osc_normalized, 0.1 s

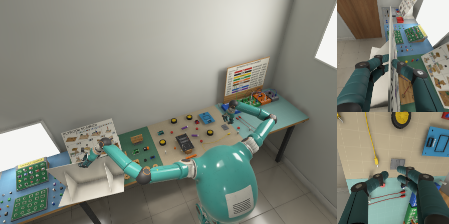R 470 -322 949, 20 1 -98, 97 15 20, 18, tips 0 -18 145, 12 17 147, -12 17 147. L 287 850 1216, 15 77 -62, 98 -18 2, 0, tips 0 5 145, 12 -11 145, -12 -6 145. Base. Camera -688 524 2305, 73 -20 -66, -34 -94 -8

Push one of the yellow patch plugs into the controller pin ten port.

[-0.046, -0.004, -0.059, -0.003, 0.053, 0.012, 0.70, 0.000, 0.000, 0.000, 0.000, 0.000, 0.000, 0.000, 0.000, 0.000, 0.000, 0.000, 0.000, 0.000, 0.000, 0.000, 1.00, 0.000, 0.000, 0.000, 0.000, 0.000, 0.000, 0.000, 0.000, 0.000, 0.000, 0.000, 0.000]
